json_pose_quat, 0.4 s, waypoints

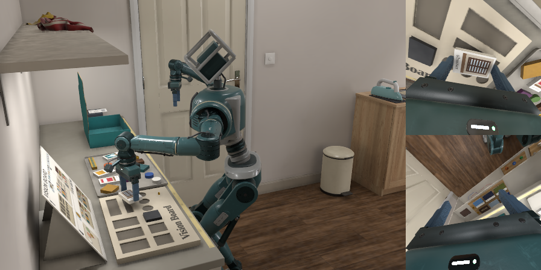R 280 -360 204, 0 0 -100, 0 100 0, 110. L 339 515 71, -1 0 -100, 68 -74 0, 85. Base. Camera -56 1843 767, 8 -94 -33, -100 -8 -2
{"right": {"position": [0.280, -0.360, 0.204], "rotation": [0.000, 0.000, 1.000, 0.000], "gripper": 0.110}, "left": {"position": [0.339, 0.515, 0.071], "rotation": [0.001, -0.932, -0.363, 0.003], "gripper": 0.085}, "base": [0.000, 0.000, 0.000]}

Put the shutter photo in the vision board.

{"left": {"position": [0.333, 0.563, 0.071], "rotation": [0.002, -0.817, -0.576, 0.000], "gripper": 0.075}}
